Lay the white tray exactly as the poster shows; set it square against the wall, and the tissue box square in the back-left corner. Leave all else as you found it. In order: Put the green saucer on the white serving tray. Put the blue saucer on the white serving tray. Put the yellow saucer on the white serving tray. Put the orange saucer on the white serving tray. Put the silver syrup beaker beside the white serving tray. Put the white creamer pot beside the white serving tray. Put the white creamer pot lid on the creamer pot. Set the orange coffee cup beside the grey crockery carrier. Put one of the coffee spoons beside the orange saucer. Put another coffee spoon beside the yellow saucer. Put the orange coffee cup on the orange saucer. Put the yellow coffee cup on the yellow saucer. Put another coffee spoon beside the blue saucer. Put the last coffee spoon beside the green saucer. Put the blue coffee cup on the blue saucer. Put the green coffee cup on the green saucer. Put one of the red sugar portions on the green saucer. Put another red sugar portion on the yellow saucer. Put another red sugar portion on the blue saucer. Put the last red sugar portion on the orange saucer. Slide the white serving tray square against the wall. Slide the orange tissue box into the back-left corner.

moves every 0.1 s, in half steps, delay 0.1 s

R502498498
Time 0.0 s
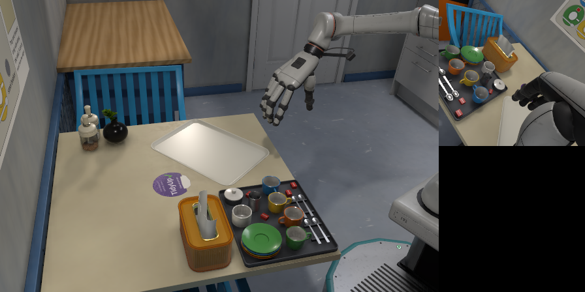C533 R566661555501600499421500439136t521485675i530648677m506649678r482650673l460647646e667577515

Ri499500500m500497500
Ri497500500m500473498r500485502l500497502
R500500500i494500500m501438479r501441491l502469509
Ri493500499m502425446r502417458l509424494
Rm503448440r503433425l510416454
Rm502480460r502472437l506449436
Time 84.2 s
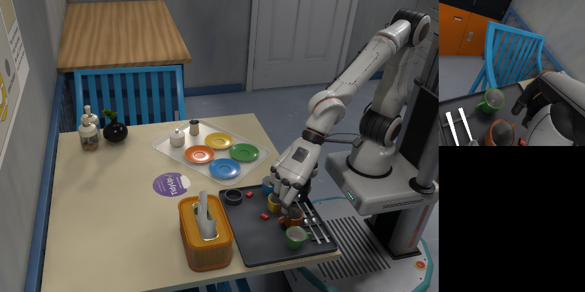C533 R562697480501600500435500424041t521524670i521610671m509562605r486557594l470556584e649593575

R498546500
R500548500
R500540502
R500524502
R500512502
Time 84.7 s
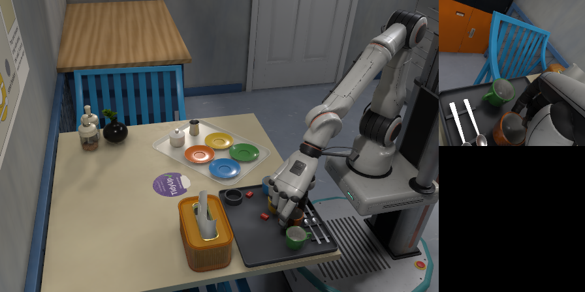C533 R562708480500600500436500423041t521524670i521610671m509562605r486557594l470556584e645593571

hold
R500498502
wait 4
R500498504
hold
hold
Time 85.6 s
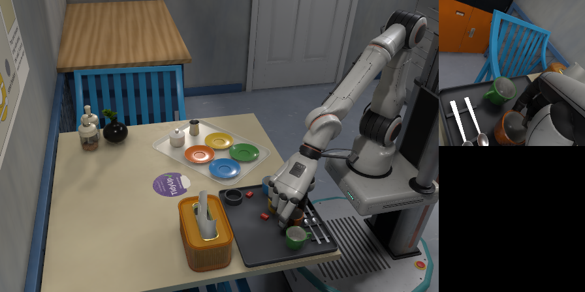C533 R562708480500600500436500423041t521524670i521610671m509562605r486557594l470556584e645593571

hold
Rt500504493i501495491
Rt501505491
Rt501504491i501496491
Rt501503491i501496492
Rt500505496i500497499r500500499
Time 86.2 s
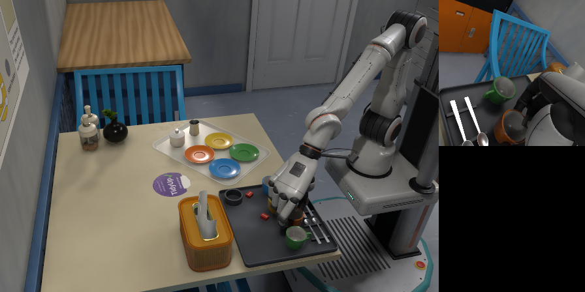C533 R562708480500600500436500423031t522529659i523603659m509562605r486557594l470556584e645593571

Rt500511501i501489500m500500497r500500496l500500498
Rt501518500i502482498m500499495l501501496
Rt502519498i503481495r500500496
R494488501t502521493i503481492m500500495r500500496l501501496
R486470498m500500495r500500496l501501497
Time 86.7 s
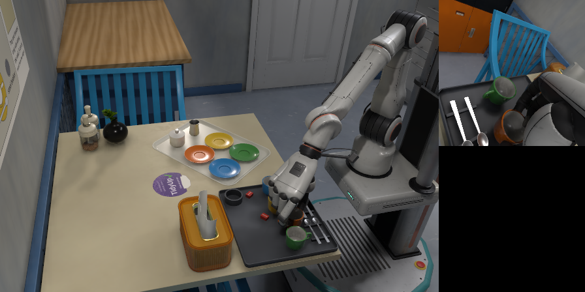C533 R561707480500600500436500423028t522531661i523601661m509561600r486557588l470557580e645593571

R461460490m500500496r500501496l500501497
R428468482500502500500m500500496r500501496l500501497
R405486476t502520494i503482493m500500496r499501496l500501497
R398500473m500500496r499501496l500501497
R415512477498502500500t502519494m500501497l500501497
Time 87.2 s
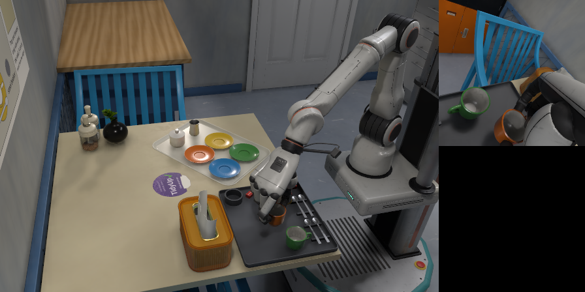C533 R542702475501600501436501424028t522532660i523601660m509561592r486558582l469559574e633595562

R444524486i503483493m500502498r500502498
R473522495
Rt501518495i503483494m500502498r500502499
R500498502i502484494
Rt501517495i502484495
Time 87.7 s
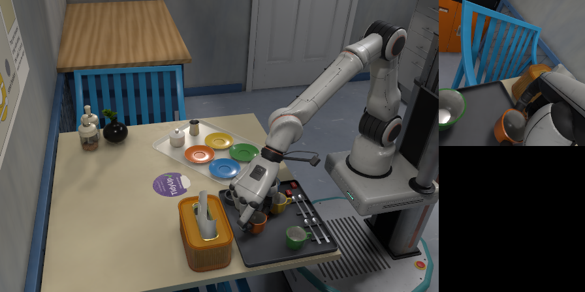C533 R534706473501600500435500424030t522532660i523601659m509564589r486560580l469559572e627598558

Rr499501499
R502502502t502516495i502485495
R504508504500500502500
R504510504
Rt501516496i502486495
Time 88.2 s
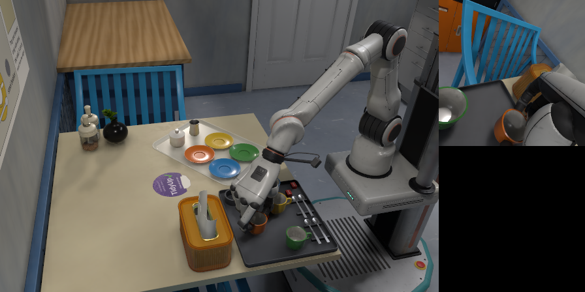C533 R535708473500600500435500424030t523531660i523601660m509564589r485561580l469559572e627598558

R502498502
Rt501515496
hold
Rt501508498i501493498
Rt500501500i500500501
Rt499499502i500500502
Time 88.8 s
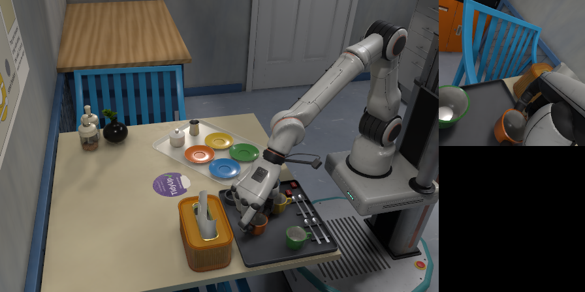C533 R535708473500600500435500424030t523531660i523602660m509564589r485561580l469559572e627598558

Rt500498504i500501504
Rt500498505i499501505
Rt501497506i499502506
Rt498495508i499504507m500498506r500498505l501498504
Rt499496505i500504505m500497510l500498504
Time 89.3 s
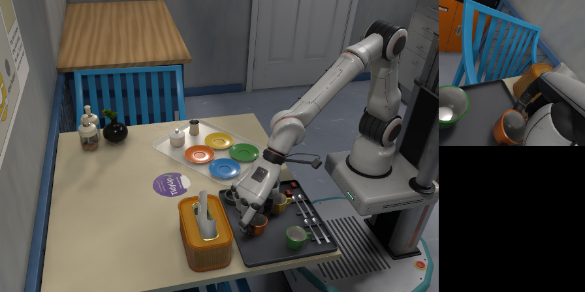C533 R535708473500600500435500424037t523527667i521605668m509564589r485561580l469559572e627598558

Rm500497511r501496506l501498508
Rt500498500m500500509r500498507l501498506
R500486502t500500499i500501500m500501506r500499506l500500504
R500466502r500501505l500500502
R500448502m499500502r500500503l501500503
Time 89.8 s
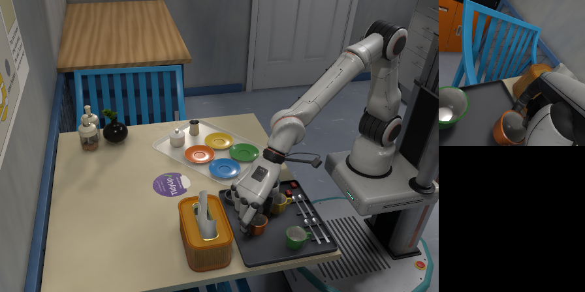C533 R535705473500600500435499424041t522524670i521609671m509562604r486557591l469556582e628597559

R502446504r500500503l501500502
R502458504m500500501l501500502
hold
R500496502l500499501
hold
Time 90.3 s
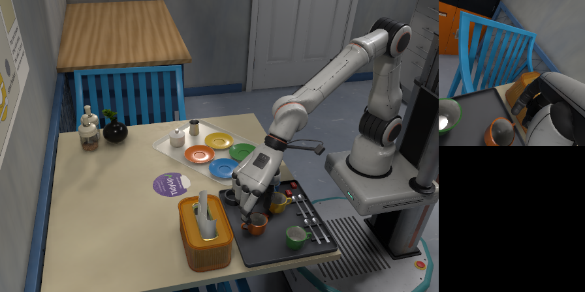C533 R535697473500600500435500424041t522524670i521610671m509562605r486557594l470556585e630596561

hold
R514494502500506500500t500504493i501494490
R528492503500514500500t502511484i502489485
R547494505502522498500t502511486i502489488
R559498506502530498500t502509492i502490495
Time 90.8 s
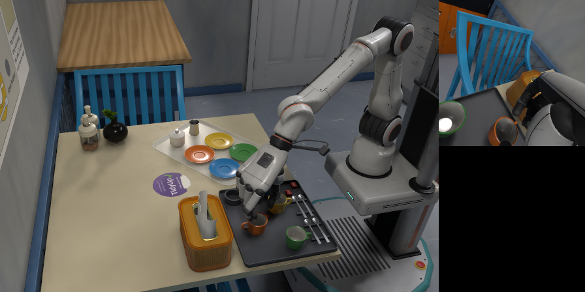C533 R540696473501600500428501431025t523534656i523598657m509562605r486557594l469555585e635595563

R563498507502534498500t501507498i501491499
R565498507502534498500i501489500
R567498507502534498500i500495500
R571502508502536498500t500505500i500495500
R581510509504542496500t500498500i500499499
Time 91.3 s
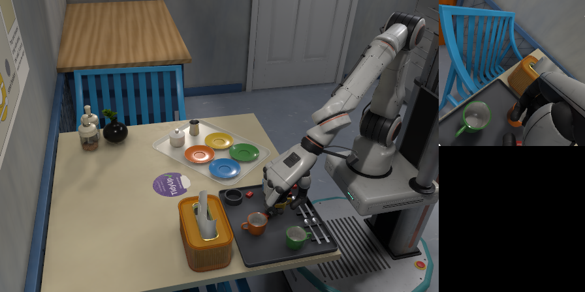C533 R558696475502600500409502458011t524542654i525587657m509562605r486557594l469555585e645593569

R583522509503546494500t500503498i501493497m500500498r500500498l501501498
R571538506502538496500t500502500i500498500m499500500r500500499l501500500
R553548506502528496500t500505501i500500501m500500501r500500501
R531548505504516496500t500505501r500500501
R512536503t501504498i501496498m500500499r500500499l500500499
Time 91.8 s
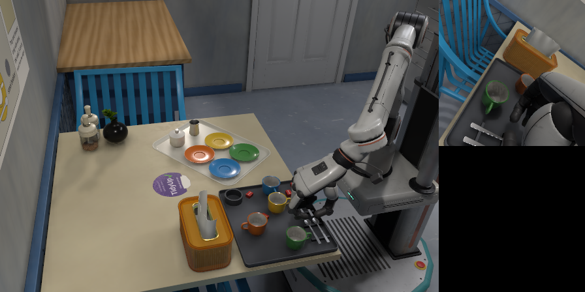C533 R574706476505600500401505488005t524547655i525585657m509561605r486557594l470555585e646593568

R502518502t501500500i499500500m500501500r500500499l500500499
Rt500500501i500501501r499500500l500501500
Rm500500501r500500501l500500501
hold
R500504502t500501500
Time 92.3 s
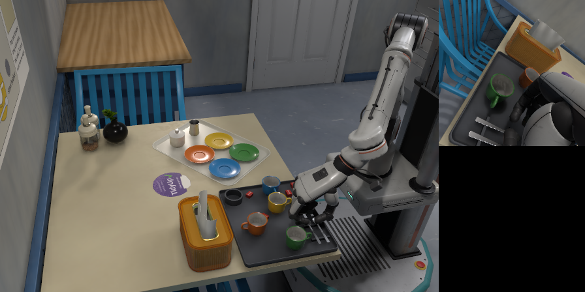C533 R575708476505600501401506488004t524548655i526585657m509562605r486557594l470555585e645594567

R500518502498500500500
R500530504
R500530504
R500520502
R500508502
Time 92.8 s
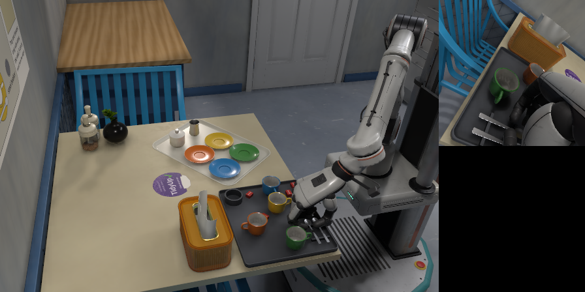C533 R575715477506600500401506488003t525549655i526585657m509562606r486557594l470555585e644594564

hold
hold
Rt500503500i500495499
Rt500504500
Ri500495500
Rt500503500i501495500
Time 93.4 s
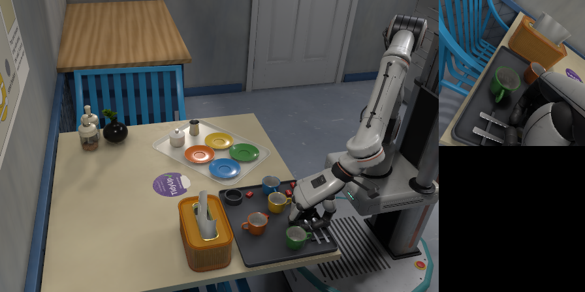C533 R575715477506600500401506488000t525553654i526580657m509561605r486557594l470555585e644594564

Rt500503500i501495500
Rt500503500i501495500
Rt500504500i500497500
Rt500500499i500499499r500500499l501500499
R500492502t500502498i500497497m500500497r500501497l501501497
R498474504m500500495r500500496l501500496
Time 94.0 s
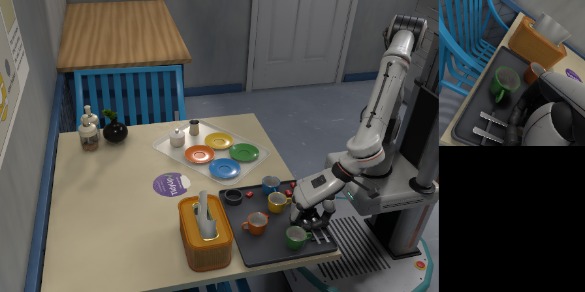C533 R575715477505600500401505488000t525555654i527576657m509561605r486557593l470555584e644594564

R495454509t500503499i500497499r500500496l500500496
R484440522500496500500t500504499i500497499m500500495r500500496l500500496
R470436538500492500500t501504498i501496498m500500495r500500496l501501496
R452448558500488500500t501505498i501495498m500500496r500501496l501501497
R439464571502486500500m500500496r500501496l501501497
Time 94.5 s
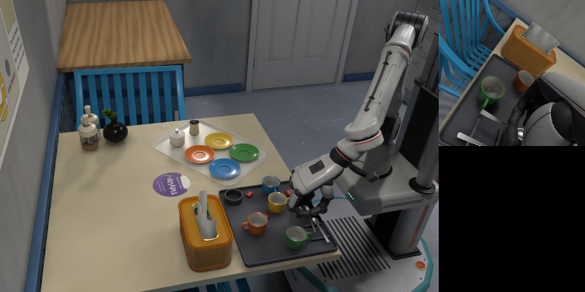C533 R570702482505600500401505484000t525556654i527574655m509562597r486557587l470556578e649593574

R432482580502484500500m500500496r499501496l500501497
R431492582500484500500t501506497m500500496r499501496l500501497
R429496584500482500500m500501496
R429498584502482500500r500502498l500501498
R431498582502484502500m500502498l500501499
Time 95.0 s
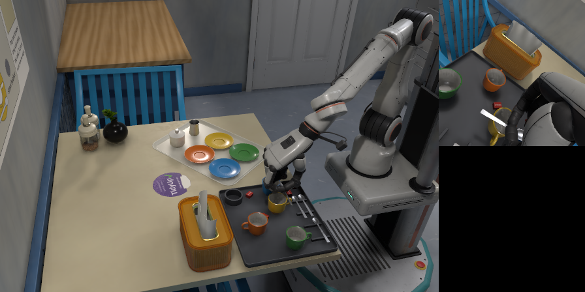C533 R552698503507600501405507468000t525555655i527573656m509563590r486558581l470558573e653593577

R429498584502484502500r500502499l500501499
R429498584502482502500r499502499
R429500584502482502500
R429500584502482502500
R433500582502482500500
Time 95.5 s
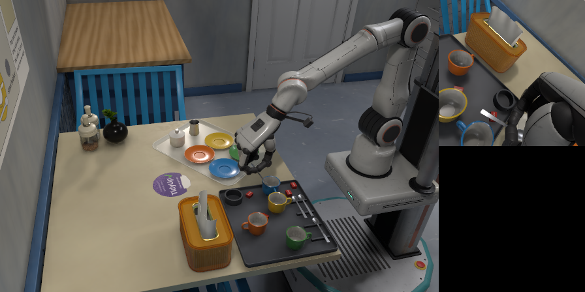C533 R533698526507600503412508453000t525555655i527573656m509564589r485561580l469559572e645593574

R431498582502482500500
R429498584504484502500
R431500582504484502500
R432502580502482500500
R432504580502482500500
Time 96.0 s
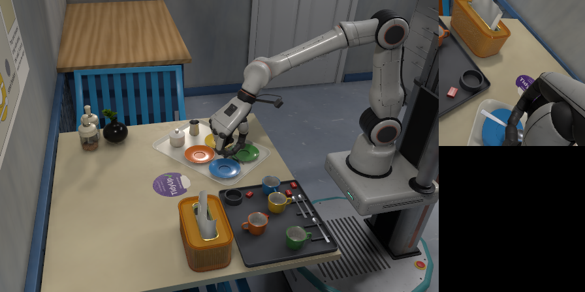C533 R513698548507600505421509440000t525555655i527573656m509564589r485561580l469559572e627596574

R433508582502484502500
R433514582502484502500
R436520577502484500500
R445530564502486500500
R457538549502490502500
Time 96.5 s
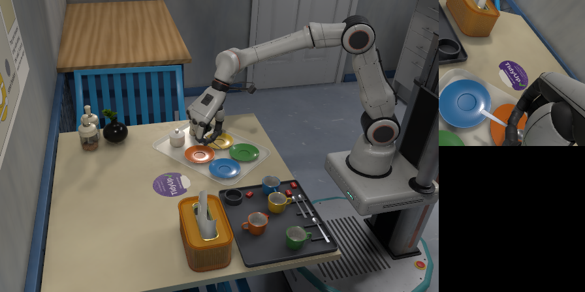C533 R495702570507599507432510428000t525555655i527573656m509564589r485561580l469559572e606605581

R477540529
R493532511
R500516502500500502500
hold
hold
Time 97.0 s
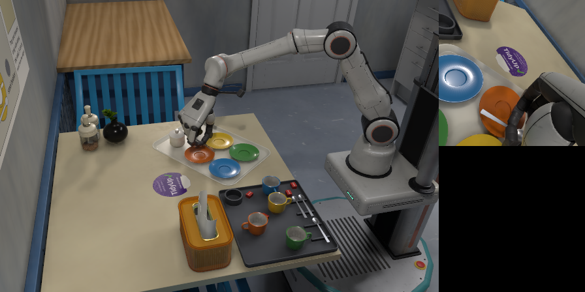C533 R490710575506600508434510425000t525555655i527573656m509564589r485561580l469559572e601608583

hold
hold
hold
R502498498
hold
hold
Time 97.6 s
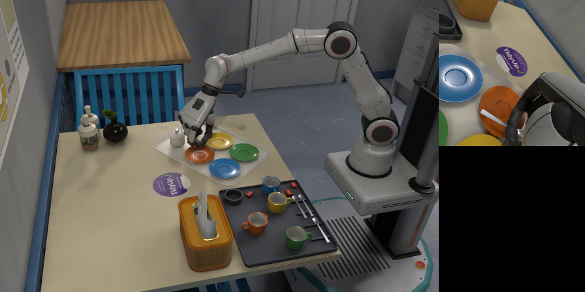C533 R490710575506600508434510426000t525555655i527573656m509564589r485561580l469559572e601608583

R502496500
hold
R502498500
R504506500500498498500
R506518499
R504520500
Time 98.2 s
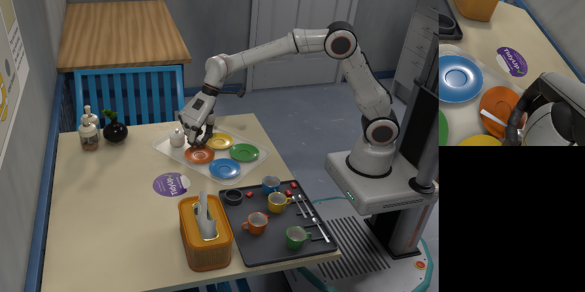C533 R491711575507599508435510425000t525555655i527573656m509564589r485561580l469559572e600608583

R502516500
R502508500
R502504500t500505498
Rt500502500i501497499m500500501l501500501
Rm500499503r500499502l501499502
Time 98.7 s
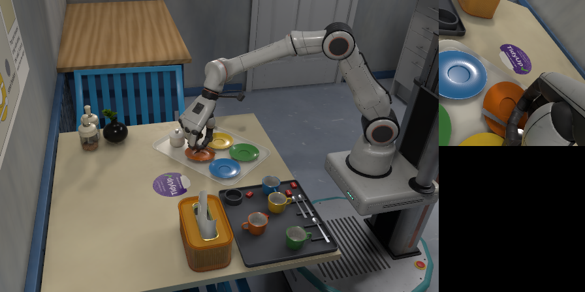C533 R491714575507599508435510425000t525557654i527573656m509564589r485561580l469559572e600609583

Ri500497498m500499504r500499503l501499503
hold
Rt500503499i500497499m500500502r500499502l501499502
Rt500501500i500499500m499500500r500499500l500499500
Rt500499500i501500500m500500499r500500498l500500499
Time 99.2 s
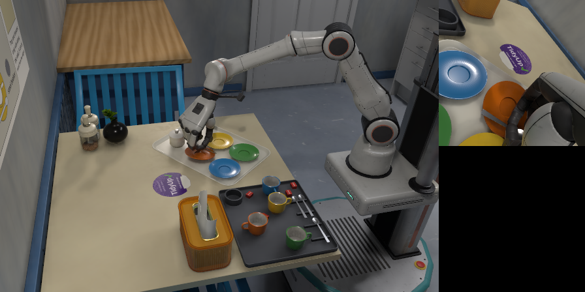C533 R491714575507599508435510425000t525557654i527573657m510563593r486559584l469558576e600609583

Ri500501500r500501498
Rt500498500i500502500l500501499
Rt501497500i500502500
Rt501496500i500504500
Rt500490501i499511499m500499506r500498504l501500502
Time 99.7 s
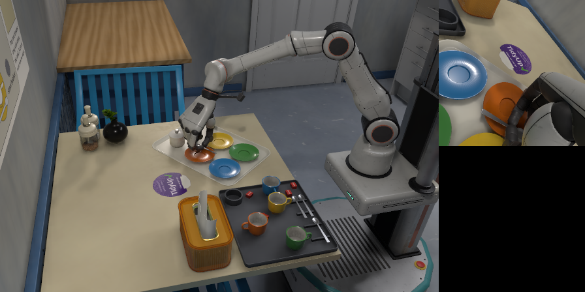C533 R491714575507599508435510425000t525554654i527576657m510563592r486560582l469558574e600609583

Rt499490501i498509499m499500508r500496505l502496505
Rt499491501m499500509r500498509l501497505
Ri499500501m500500503l500499503
R504480498t500497500m500500503r500501505l501500502
R507456493500502500500i500499500m500500503r500500503l501500502
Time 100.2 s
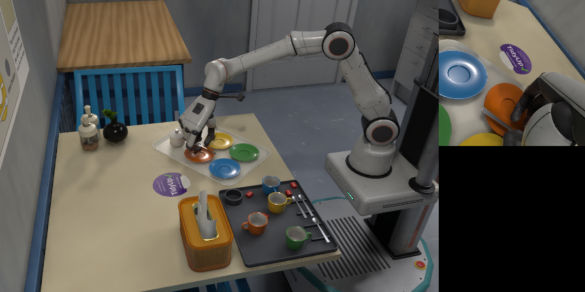C533 R491714575507599508435511425010t524542655i525586657m509562601r486557591l469556580e600608583

R522440477500506500500t500503500l501500502
R538440460502508498500t500506500m500500503l500500503
R554450444502512498500t500506500
R565462432502516498500l500500502
R570476426502518498500
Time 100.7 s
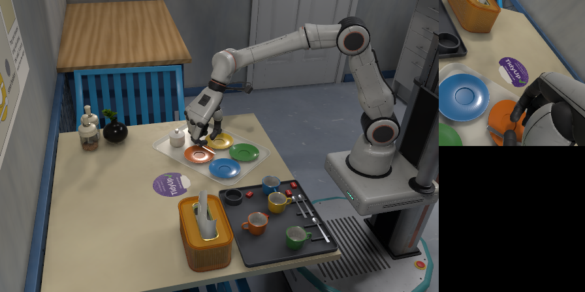C533 R498701566508599508430511429005t524547655i525586657m509562605r486557594l470555583e611602579

R572484422502518498500
R574490421502518496500
R572492424502516496500
R572496422502516496500
R572498422500518498500
